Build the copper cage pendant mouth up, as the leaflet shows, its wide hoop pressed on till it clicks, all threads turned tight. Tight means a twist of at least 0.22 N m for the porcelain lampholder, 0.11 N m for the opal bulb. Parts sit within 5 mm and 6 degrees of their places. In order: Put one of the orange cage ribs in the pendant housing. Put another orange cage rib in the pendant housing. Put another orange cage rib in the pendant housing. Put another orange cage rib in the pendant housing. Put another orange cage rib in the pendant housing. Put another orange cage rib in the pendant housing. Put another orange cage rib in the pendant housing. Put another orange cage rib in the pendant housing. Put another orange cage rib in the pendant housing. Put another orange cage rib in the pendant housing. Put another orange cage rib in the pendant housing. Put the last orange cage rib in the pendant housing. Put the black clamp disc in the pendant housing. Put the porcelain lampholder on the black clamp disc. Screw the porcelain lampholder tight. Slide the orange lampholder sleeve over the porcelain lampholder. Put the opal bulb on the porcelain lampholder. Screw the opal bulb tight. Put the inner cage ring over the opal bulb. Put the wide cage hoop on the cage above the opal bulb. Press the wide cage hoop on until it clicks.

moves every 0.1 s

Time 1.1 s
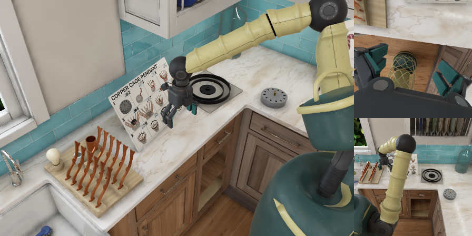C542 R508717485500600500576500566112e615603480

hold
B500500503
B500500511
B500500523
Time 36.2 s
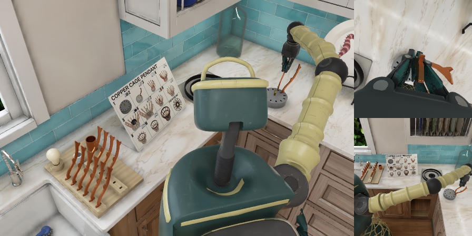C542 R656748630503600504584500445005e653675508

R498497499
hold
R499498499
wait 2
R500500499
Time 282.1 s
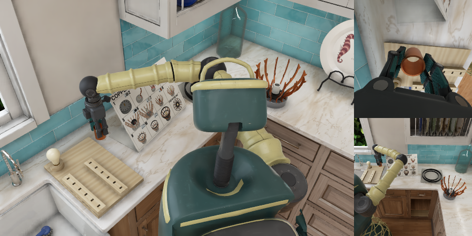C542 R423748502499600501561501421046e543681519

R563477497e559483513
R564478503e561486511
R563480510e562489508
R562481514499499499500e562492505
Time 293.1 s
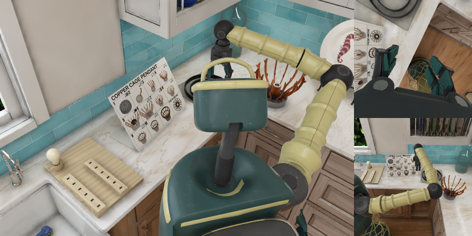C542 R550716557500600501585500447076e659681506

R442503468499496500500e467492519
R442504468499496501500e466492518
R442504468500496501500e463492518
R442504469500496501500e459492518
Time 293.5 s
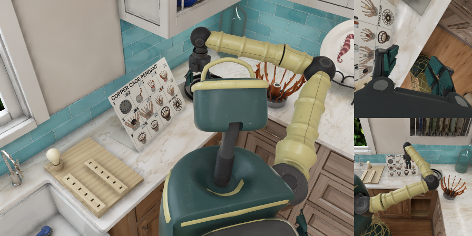C542 R526717543501600501588500452076e644677514

R441505469499496501500e456492517
R441506470499497501500e454492516
R442506471500497501500e451493515
R442506471500497500500e449494514
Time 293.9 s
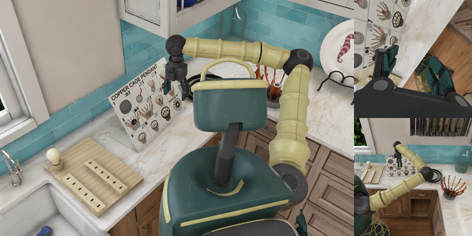C542 R501719529500600501590500456076e623673520

R441507471500497500500e446495512
R440508473500497501500e445497510
R441508474500497501500e444497507
R441508475500497501500e443498505
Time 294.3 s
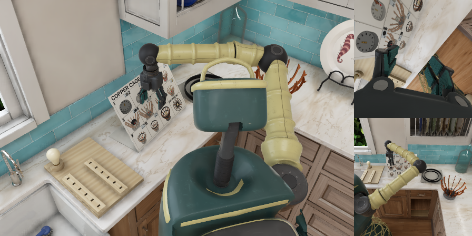C542 R476723517501600501592500460076e599671524

R440510476500497501500e441499502
R439511478500498501500e440502500
R438512481500498501500e439504497
R438512484e439504494
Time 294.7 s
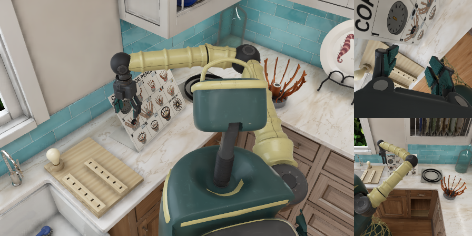C542 R450727508501600500593500463076e572671523

R438513488e439508492
R437515491e440509489
R437517495e440511486
R438518498500501501500e441514484
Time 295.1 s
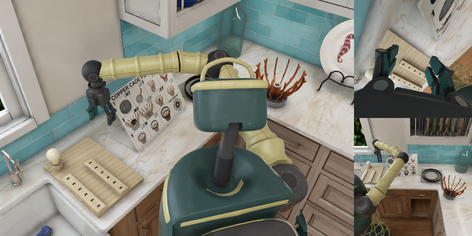C542 R423734503501600500593499463076e545675518

R441518501e444516482
R445517503501502501500e448515480
R454514505e457514481
R463511505e466511483
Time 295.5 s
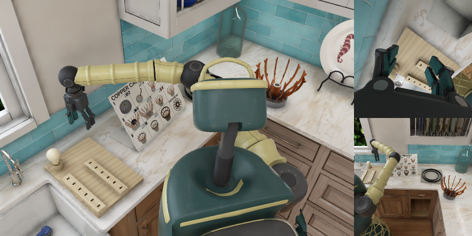C542 R401740504501600499592499461076e523681509

R476509504501501502500e477508489
R485505503e486504493
R493502503501501501500e495503497
hold
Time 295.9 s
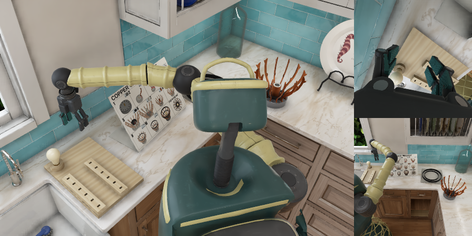C542 R395743505500600500592500460076e515684505

hold
hold
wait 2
R501500500
hold
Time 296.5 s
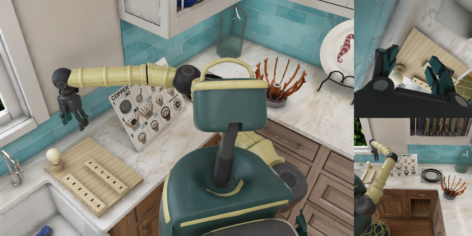C542 R395743505500600500592500460076e516684505

R501500501
hold
R500500500
B500500501
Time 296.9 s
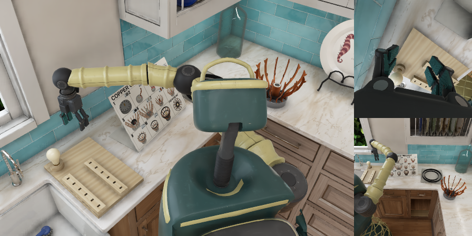C542 R395743505500600500592500460076e516684505

B500500511
B500500528
R498501498 B500500544
R497501497 B500500551
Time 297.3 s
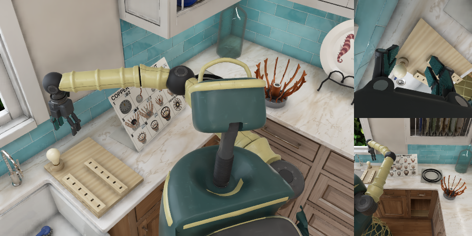C542 R385743494499600500594501467076e506684503

B500500548
B500500535
B500500517
R502499503
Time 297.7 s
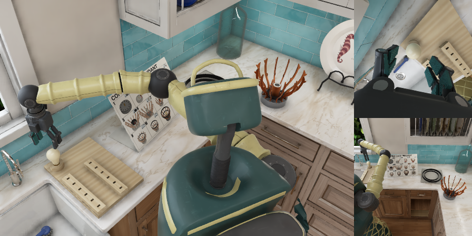C542 R373743477500600501597500477076e492684498

hold
hold
hold
hold
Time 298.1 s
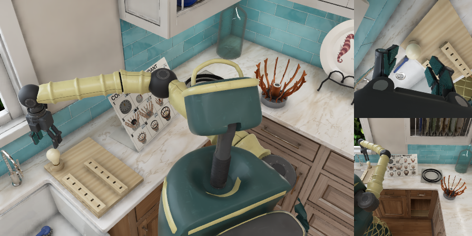C542 R373743477500600500597500477076e492684499

hold
R501504500
R501510499
R501518499
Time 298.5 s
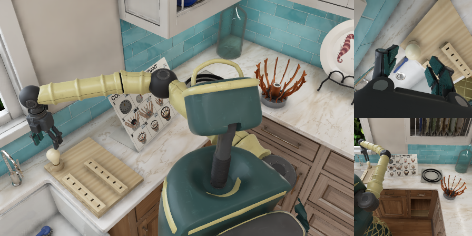C542 R374745477500600500597500477076e492685499

R502525499e500513504
R501529500e499517504
R500530500e498517503
R500528500e498514502
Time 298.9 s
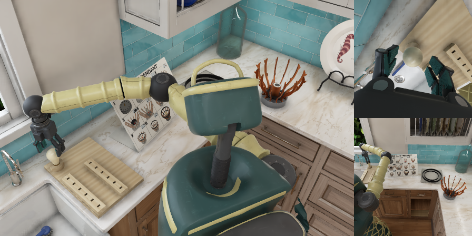C542 R374757477500600500597500477076e492691501

R501524500e499511502
R501517500e500509502
R500510500
R500505499
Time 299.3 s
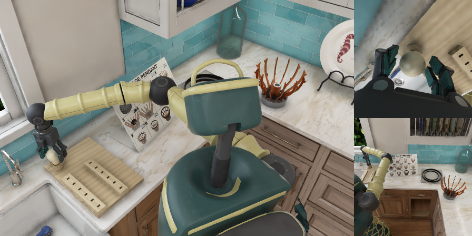C542 R374765477500600500597500477076e492695501

hold
hold
R500500500500500500473
hold
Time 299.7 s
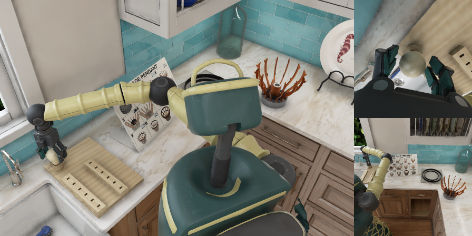C542 R374765477500600500597500477075e491695501

R500500500
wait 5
R500500499
hold
hold
hold
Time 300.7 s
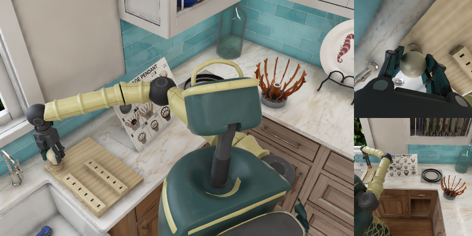C542 R374765477500600500597500477053e491695501

R500495500
R500488500
R500479499e501490499
R500471499e503488499
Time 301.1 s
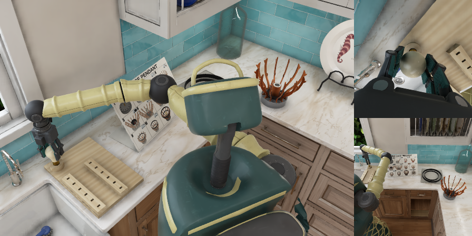C542 R374759477500600500597500477053e492692501

R500469500e502486498
R500473500e501486497
R500481500e501490498
R500488500
